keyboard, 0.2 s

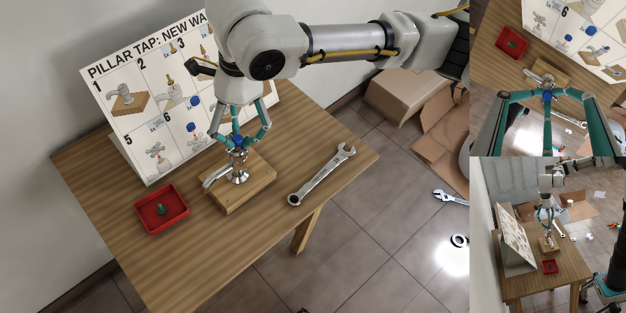R 4 622 433, 0 100 0, 77 0 64, 17, tips 0 -16 200, 12 7 199, -13 7 200. Base. Camera 1633, 0 85 53, 100 0 0

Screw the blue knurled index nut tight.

> x15 thumb 0 -5 1 index 5 2 1 middle -5 3 2
